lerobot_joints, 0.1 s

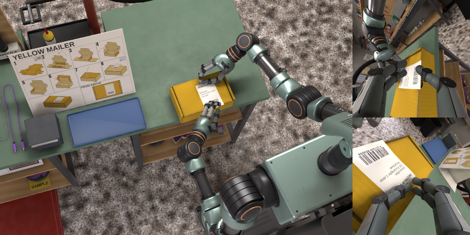R joints 40 -13 46 40 -86 -47, 579 65 923, -8 76 -65, 64 54 55, 0, tips 0 -7 143, 12 10 147, -12 10 147. L joints -18 5 112 70 -56 -43, 444 79 949, 56 -77 -31, -55 -6 -84, 17, tips 0 18 145, 12 -17 146, -12 -16 147. Torso joints 792. Base. Camera -37 529 2583, 29 -17 -94, -41 -91 4
{"right_j1.pos": 40.1, "right_j2.pos": -13.0, "right_j3.pos": 45.6, "right_j4.pos": 39.7, "right_j5.pos": -85.6, "right_j6.pos": -46.9, "right_grip.pos": 0, "right_thumb_x.pos": 0.0, "right_thumb_y.pos": -6.8, "right_thumb_z.pos": 143.3, "right_index_x.pos": 11.5, "right_index_y.pos": 9.7, "right_index_z.pos": 146.6, "right_middle_x.pos": -11.5, "right_middle_y.pos": 10.0, "right_middle_z.pos": 146.6, "left_j1.pos": -17.9, "left_j2.pos": 5.5, "left_j3.pos": 111.9, "left_j4.pos": 70.2, "left_j5.pos": -55.9, "left_j6.pos": -43.4, "left_grip.pos": 14, "left_thumb_x.pos": 0.0, "left_thumb_y.pos": 17.7, "left_thumb_z.pos": 145.2, "left_index_x.pos": 11.5, "left_index_y.pos": -16.6, "left_index_z.pos": 146.3, "left_middle_x.pos": -11.5, "left_middle_y.pos": -16.4, "left_middle_z.pos": 146.8, "t1.pos": 792.0, "forward.pos": 0.0, "left.pos": 0.0, "turn_left.pos": 0.0}

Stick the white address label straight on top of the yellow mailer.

{"right_j1.pos": 40.7, "right_j2.pos": -12.7, "right_j3.pos": 41.1, "right_j4.pos": 39.5, "right_j5.pos": -83.1, "right_j6.pos": -48.7, "right_grip.pos": 28, "right_thumb_x.pos": 0.0, "right_thumb_y.pos": -42.3, "right_thumb_z.pos": 151.2, "right_index_x.pos": 11.5, "right_index_y.pos": 9.3, "right_index_z.pos": 146.8, "right_middle_x.pos": -11.5, "right_middle_y.pos": 9.9, "right_middle_z.pos": 146.5, "left_j1.pos": -16.8, "left_j2.pos": 5.7, "left_j3.pos": 110.8, "left_j4.pos": 70.4, "left_j5.pos": -56.0, "left_j6.pos": -43.2, "left_grip.pos": 14, "left_thumb_x.pos": 0.0, "left_thumb_y.pos": 18.5, "left_thumb_z.pos": 145.4, "left_index_x.pos": 11.5, "left_index_y.pos": -16.1, "left_index_z.pos": 146.3, "left_middle_x.pos": -11.5, "left_middle_y.pos": -16.5, "left_middle_z.pos": 146.8, "t1.pos": 790.6, "forward.pos": -0.1, "left.pos": 0.0, "turn_left.pos": 0.0}
